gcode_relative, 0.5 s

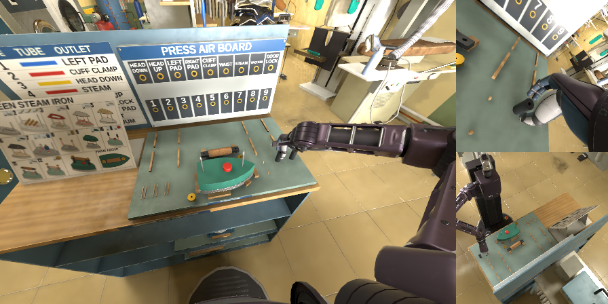R 522 -265 70, 0 0 -100, 99 -16 0, 34, tips 13 16 105, 20 63 105, 5 63 105, -8 33 55, -18 33 50. Base. Head -6 47. Camera 130 -11 520, 68 -7 -73, -10 -99 0

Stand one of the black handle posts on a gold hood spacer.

G91 G1 X-0.2 Y0.2 Z-1.5 A0.0 B0.0 C0.0 S24.6
M100 (thumb) 0.0 5.9 0.0
M100 (index) 0.1 -5.1 0.5
M100 (middle) 0.0 -4.1 0.0
